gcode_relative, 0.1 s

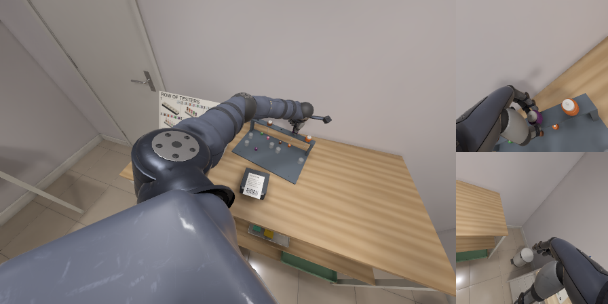R 352 -437 525, 0 0 -100, 100 0 0, 96, tips 15 -12 123, 21 106 124, 4 106 125, -13 107 122, -28 104 102. L 704 457 136, 0 0 -100, -78 -63 0, 21, tips 15 -29 124, 24 -65 126, 6 -64 125, -10 -40 63, -21 -39 57. Base. Head 63 51. Camera 86 68 725, 29 56 -77, 89 -46 0

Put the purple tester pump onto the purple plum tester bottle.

T2 G91 G1 X0.6 Y0.4 Z19.0 A0.0 B0.0 C0.0 S6.4
